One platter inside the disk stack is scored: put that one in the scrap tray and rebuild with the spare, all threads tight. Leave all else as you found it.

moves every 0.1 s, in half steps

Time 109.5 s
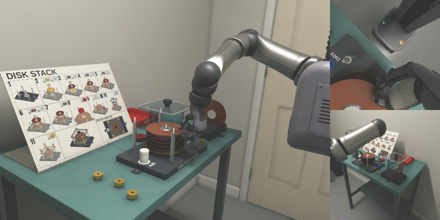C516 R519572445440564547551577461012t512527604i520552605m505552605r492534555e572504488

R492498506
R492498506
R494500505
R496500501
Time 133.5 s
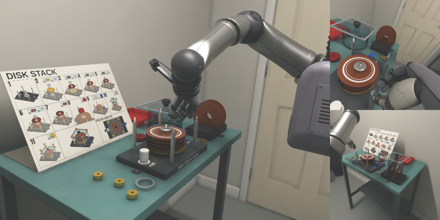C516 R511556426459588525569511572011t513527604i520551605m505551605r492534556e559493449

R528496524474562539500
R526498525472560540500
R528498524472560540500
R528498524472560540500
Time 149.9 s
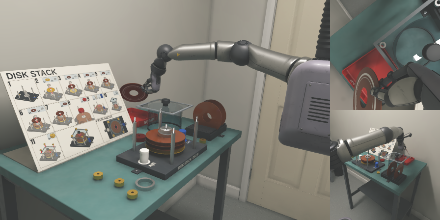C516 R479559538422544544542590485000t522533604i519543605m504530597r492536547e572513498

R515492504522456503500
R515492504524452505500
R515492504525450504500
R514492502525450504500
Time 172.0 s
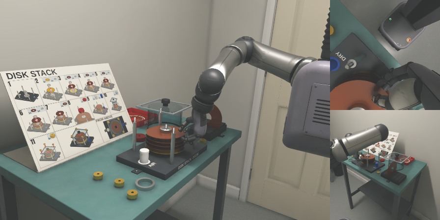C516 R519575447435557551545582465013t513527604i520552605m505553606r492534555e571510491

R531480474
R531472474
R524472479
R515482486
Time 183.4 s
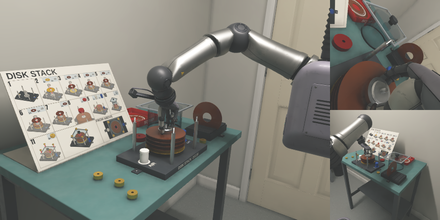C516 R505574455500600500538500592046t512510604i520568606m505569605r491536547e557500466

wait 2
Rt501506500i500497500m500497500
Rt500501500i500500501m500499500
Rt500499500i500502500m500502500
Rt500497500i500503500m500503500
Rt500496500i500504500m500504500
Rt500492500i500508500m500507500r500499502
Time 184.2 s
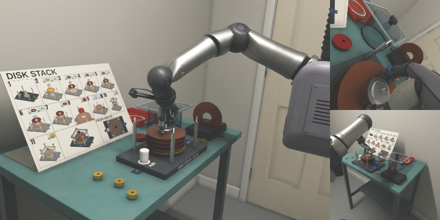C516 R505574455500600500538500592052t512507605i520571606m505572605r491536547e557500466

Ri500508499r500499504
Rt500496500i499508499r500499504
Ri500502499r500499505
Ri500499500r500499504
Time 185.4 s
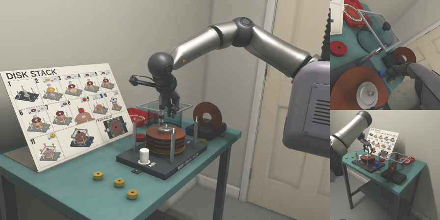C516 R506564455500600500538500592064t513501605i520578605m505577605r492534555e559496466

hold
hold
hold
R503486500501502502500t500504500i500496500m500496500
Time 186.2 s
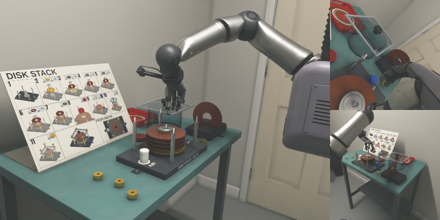C516 R511559461496600502541500591038t513513605i520564605m505564605r492534555e565491470

R593490598510510517500t500510500i500489500m500489500
R598494601510510517500t500510500i500494500m500495500
R598494601509510518500t500500499
R600494600510510517500t500505499i499495499m500496499r500500499
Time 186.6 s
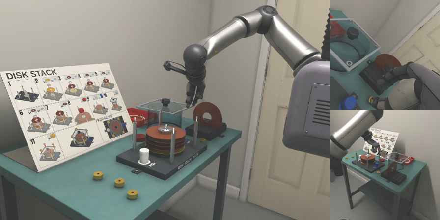C516 R528558480484598509546499589023t513521604i520556605m505557605r492534555e582485484

R600494600512510519500t500501500i500499500m500499500r500500501
R598496601512510519500t500506499i500497499m500497499r500500499
R597496600512510519500t500509498i500497499m500497499r500500498
R589502593510510517500t500501500i500499500m500499500r500501500
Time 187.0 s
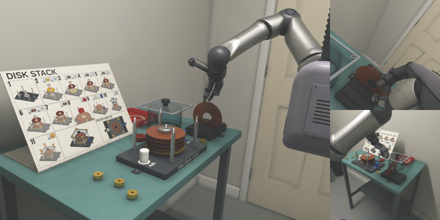C516 R545557499473595516551500586012t513527603i520552604m505553604r492534554e605485495

R578508581508510514500t500502500i500499500m500499500r500501500
R552520553507506510500t500496501i500503501m500502501r500500502
R526528525
R508524507
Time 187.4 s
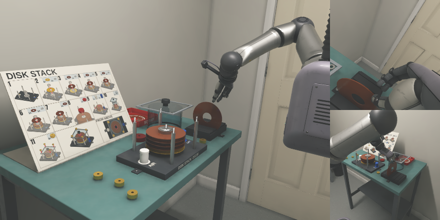C516 R554560509468593521554500584016t513525604i520554605m505554605r492534556e620491500

hold
hold
hold
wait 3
R498498497
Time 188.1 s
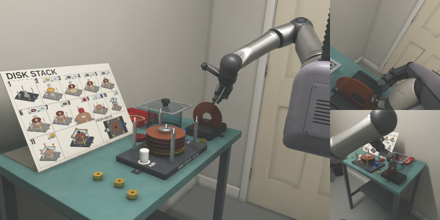C516 R554561509469593521554499584017t513524604i520554605m505554605r492534556e620491500

hold
R498498497
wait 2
R496510501
R495520504
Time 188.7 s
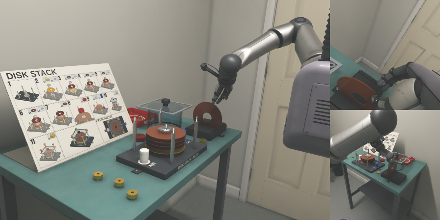C516 R553562509469593521554499584017t513524604i520554605m505554605r492534556e619491500

R494526505
R492524503
R494516502
hold
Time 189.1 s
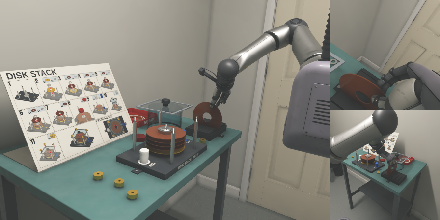C516 R552566510469593521554499584017t513524604i520554605m505554605r492534556e616492501

hold
hold
Rt500503500i500496500m500496500
Rt500504500i500495500m500495500
Ri500495500m500495500
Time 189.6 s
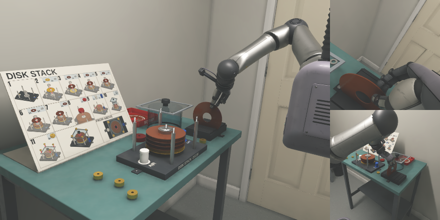C516 R552566510469593521554499584011t513527604i520551606m505551605r492534556e616492501

Rt500503501i500494500m500495500
Rt500503501i500494500m500495500
Rt500504500i500494500m500495500
Rt500506500i500495500m500495500
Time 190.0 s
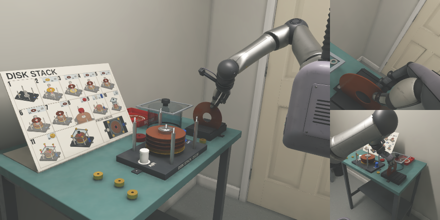C516 R552566510469593521554499584002t513530605i520545606m505545605r492534556e616492501

Rt500506500m500496500
R499496498t500503500m500499500
R499482498t500507497i499495498m500497498r500500499
R499464498t501514494i498492497m499493496r500500497
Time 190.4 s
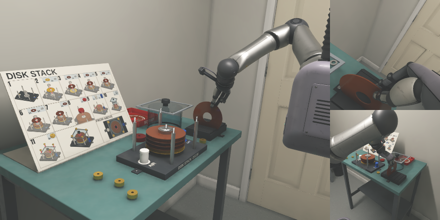C516 R552565510469593521554499584000t513532605i520543606m505543605r492534555e616492501

R500442497t502519491i497490495m499491494
R499424496498502501500t502518492i497491496m499492495
R496402491498504507500t502519492i497490495m500491495r500500498
R490390480495506514500i497490496m500492496r500500498
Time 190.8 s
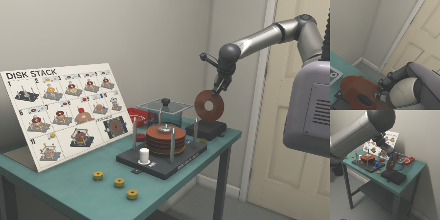C516 R552553510468592520555501583000t513533604i520542605m504542604r492534553e621489498

R482416459492514529500r500500498
R472456439485524544500
R465490426481528554500t502518493r500500498
R461504422480530560500
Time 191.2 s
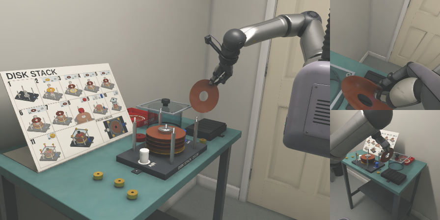C516 R546543499446582518563525574000t513533604i519543606m504543605r492534550e624486496

R461508422480530560500
R463506420480530560500r500501498e476496501
R460506420480530560500e469492498
R460508420480530560500e460488493
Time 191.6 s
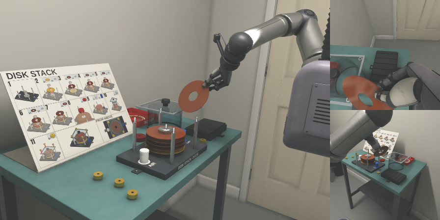C516 R538543485423560522560556557000t513533604i519543606m504542605r492535548e620485496

R459510418480532560500
R459508418478532561500t502518492i498489495r500501499
R459508418478530561500
R459508418478530561500
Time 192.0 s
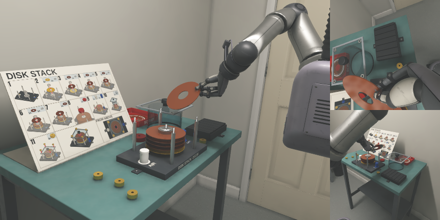C516 R531544471411532532543581539000t512533604i520542605m504543605r492536547e609481492

R457508419478530561500
R456508418478530561500
R455508416480530560500
R453510417480530560500
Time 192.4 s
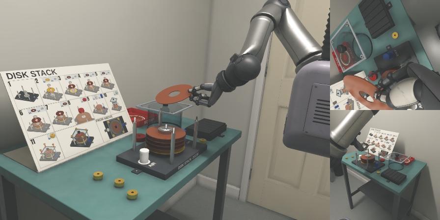C516 R523545458412504547516596522000t512533604i520542605m504543605r492536547e590478482

R455522419479530558500
R457538425479528556500
R472570446486520541500
R486592471
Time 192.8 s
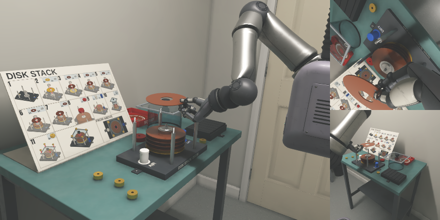C516 R517551447421485560490599512000t512533604i520542605m504542605r492536547e569484468

R497590490
R502572499
R501554502
R500542500
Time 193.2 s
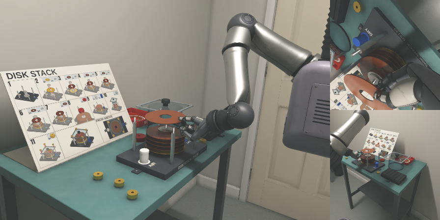C516 R517566446422483561487599511000t512533604i520541605m504543605r492536547e559493462

R500526500
hold
hold
hold
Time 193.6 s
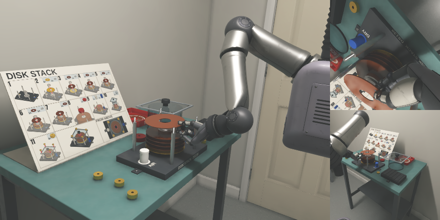C516 R517568446422483561487599511000t512533604i520541605m504543605r492536547e558496462

hold
hold
R502498499
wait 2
R505504504494500505500
R509508506489500506500t503520491i497491496m500493496
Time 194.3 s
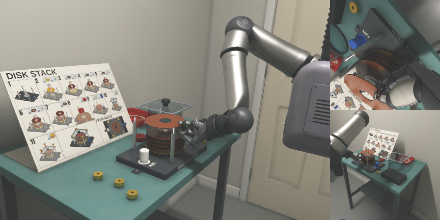C516 R517568446422483561487599510000t512533604i520541605m504543605r492536547e558496462

R508512504489500506500
R504512502493500500500
R502510499494500495500
R502506499490500487500
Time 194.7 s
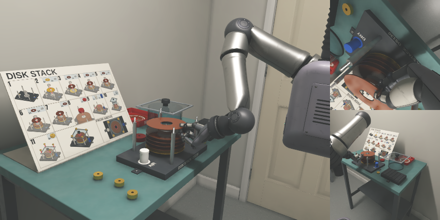C516 R518570447422486562486599504000t512533604i520542605m504543605r492536547e558497464

R502502499488500481500
R500500500486500478500
R500498500482500473500
R499498498480500470500
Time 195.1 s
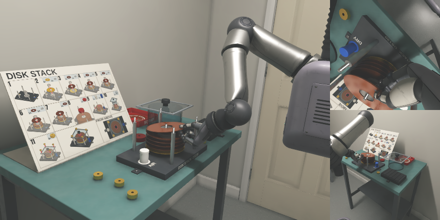C516 R518571447422502562499600496000t512533604i520542605m504543605r492536547e562495470

R499496498480498470500
R499498498480498473500
R499498498478498471500
R498498501478500467500
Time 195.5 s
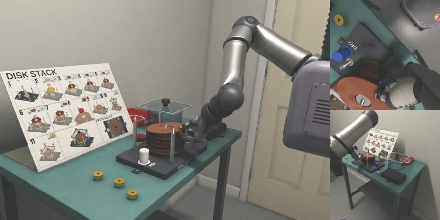C516 R518572447424524560517597483000t513533604i520542605m504543605r492536547e567494477

R498496501476500465500
R498496501479500468500t503518492i497489495m500492496
R499496498486500478500
hold
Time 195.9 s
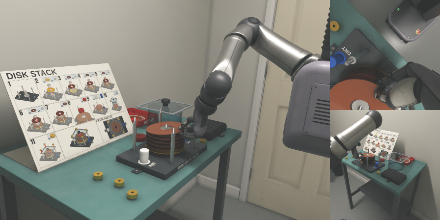C516 R518572447430545556535589472000t513534604i523542605m505544605r492536547e571495482

R500498497498500497500
Ri493489495m500491495
R500500500
Rt502514494i496491496m499493496
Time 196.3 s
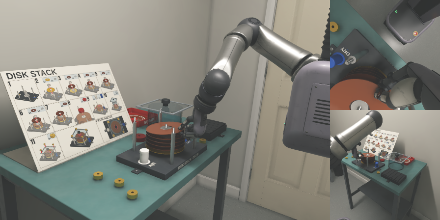C516 R518572447431547555536588471000t512534604i517543606m506544605r492536547e571495483

Rt501504499i503495499m499498499
Rt501499500i506499499m499501500
Rt500498500i503501499m500503500
Rt500497500i502503499m500504500
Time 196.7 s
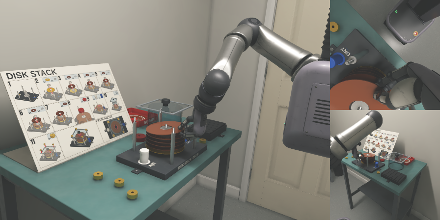C516 R518572447431547555536588471000t513531604i523543605m505545606r492536547e571495483

Rt500496500i501504500m500505500
Rt500494500i499509500m500508500r500499504
Rt500496500i499507500m500508500
Rt500499500i498504500r500500505
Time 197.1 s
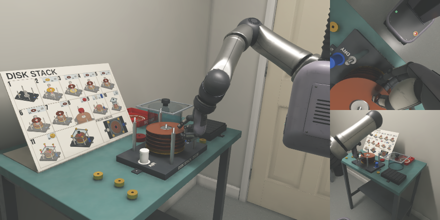C516 R518572447431547555536588471012t513526604i523551605m505551605r492535550e571495483

Ri498501500m500505500r500499505
R500500500499500498500
R500498500493500488500m500502501r500499503
R499494498487500480500i499500500
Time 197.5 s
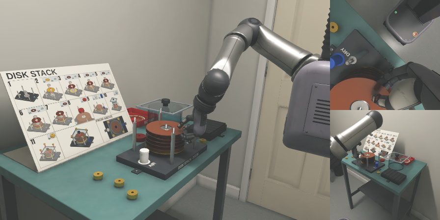C516 R518572447432549555538587470013t513527604i521552605m505554604r492534555e571495483

R505496494488500481500m500500501
R513496488
R523490480m500500501
R530480473m500499500
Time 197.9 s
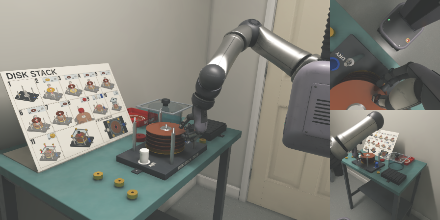C516 R520571445436557552545582465013t513527604i520552605m505554606r492534555e572496484

R530472473m500498500
R526472478
R515480486
hold
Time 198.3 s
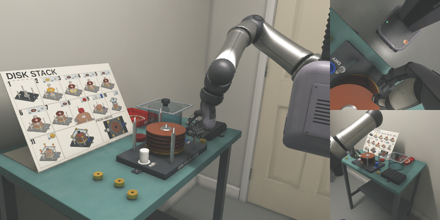C516 R524567442436557552545582465012t513527604i520552605m505552606r492534555e573493483

hold
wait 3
Rt500499501i500501501m500499499
Rt499491502i499511503m500494495
Rt500478502i498524502m499484480
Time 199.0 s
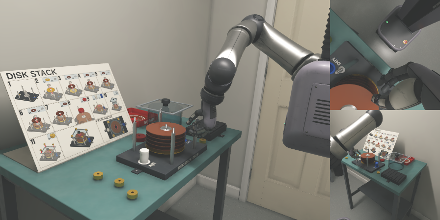C516 R525567441436557552545582465015t513525605i520555606m505551604r492534555e573492483

Rt500469500i496531499m500484465
Rt500470497i494526496m500492468
Ri494515496m501500477
Rm501501490
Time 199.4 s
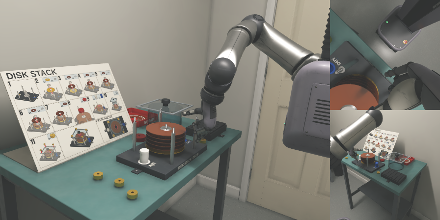C516 R525567441436557552545582465056t512493604i514586605m505536568r492534555e573492483

Rm500500495
Rm500500498
R500490500t500508501i500491501
R500474500t500512501i500489501
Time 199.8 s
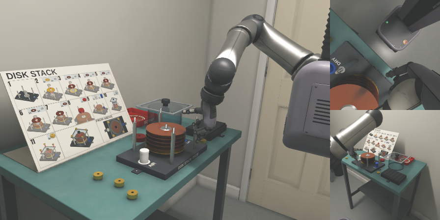C516 R525567441436557552545582465057t512491604i512585605m505537563r492534555e573492483

R497456502500494497500t500508501i500495500
R490442510502486493500t500505500i500501499
R480446523508470484500t500503500i500500499
R466462538512452476500t500504500i500498500
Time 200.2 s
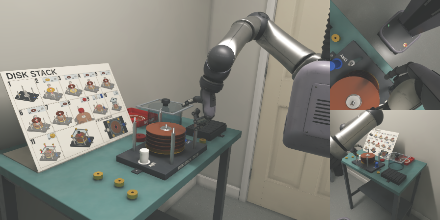C516 R523558443435559548551581470045t512500604i512579606m505537562r492534555e577490484

R456480548516438468500t501510501i501491501m500500498r500500499
R451490554516432465500t500502500i500499500m501500500r500500501
R451492554518430464500t500499500m500500501
R451492554518430464500m500500501r500500501
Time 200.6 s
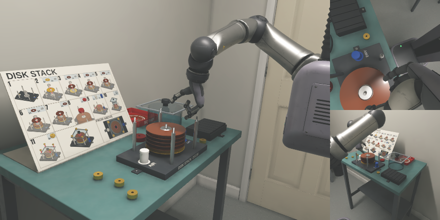C516 R515556452433569527572569502038t513505605i513575606m506537562r492534556e577493487

R449492553518428464500
R448492554518428464500
R448490554519430466500t500499500
R448490554519430466500
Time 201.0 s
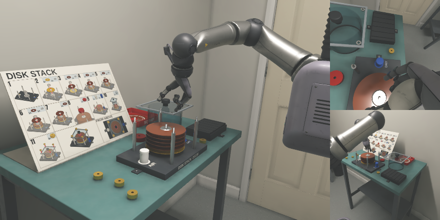C516 R506555461442581508576550542041t512503605i513576606m505537563r492534556e573496486

R448490551519430466500
R448492551518430464500
R445492551518430464500
R445492551518430464500
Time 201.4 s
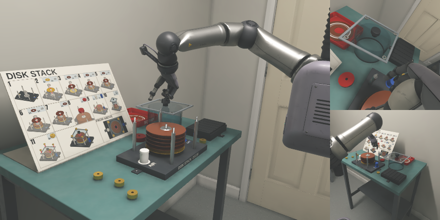C516 R497554470461592496559528576042t512502605i513576606m505537563r492534556e568498482

R447492549518430464500
R447492549518428464500
R446502548516428465500
R446518548518430467500
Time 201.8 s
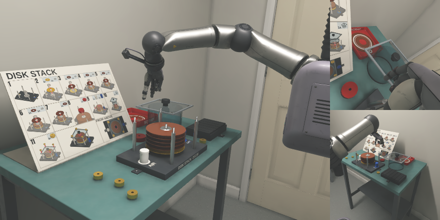C516 R488553479484599494525509596042t512502605i513576606m505537563r492534556e562501476

R454556539516440471500
R470600527512458479500
R484630512507476490500
R495640504
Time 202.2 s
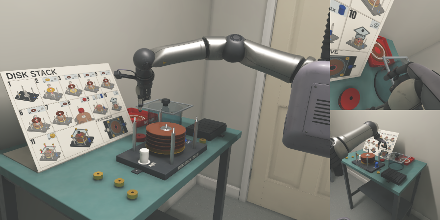C516 R482568485500600500497500600042t512502605i513576606m505537563r492534556e557510473

R499620498
R502590499
R500554497
R503526498500500500500
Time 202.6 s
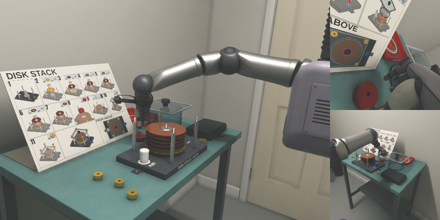C516 R481586486500600500496500600042t512502605i513576606m505537563r492534556e555519473

hold
hold
hold
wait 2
R497512500
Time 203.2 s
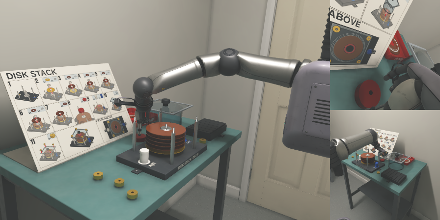C516 R481587485500600500496500600042t512502605i513576606m505537563r492534556e555520473

R494526499
R496536498
R499536498
R500524500
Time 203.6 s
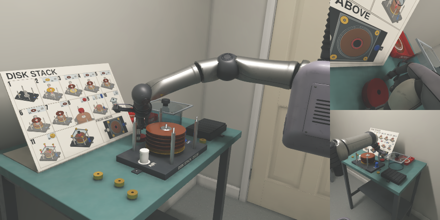C516 R481593486500600500496500600042t512502605i513576606m505537563r492534556e554524472

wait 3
Rt500503500i500497500
Rt500504500i500496500
hold
Rt500503500i500496500
Rt500503500i500496500
Rt500503500i500496500
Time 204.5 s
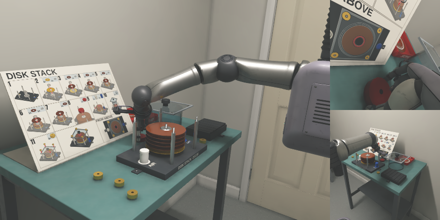C516 R481594486500600500496500600033t512507605i513570606m505537563r492534556e553525471

Rt500503500i500496500
Rt500503500i500496500
Rt500504500i500499500
Ri500496500r500500499
Rt501511499i501488498m500500498r500500498
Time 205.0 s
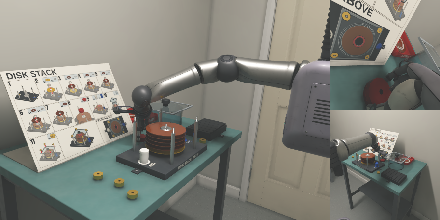C516 R481594486500600500496500600030t512509605i512568606m505537563r492534556e553525471

Rt502518498i502481497m500500497r500500497
R500496497t501520497i502480496
R500482497t501522496i502479496m500500497r500500498
R500462497m500500497r500500498
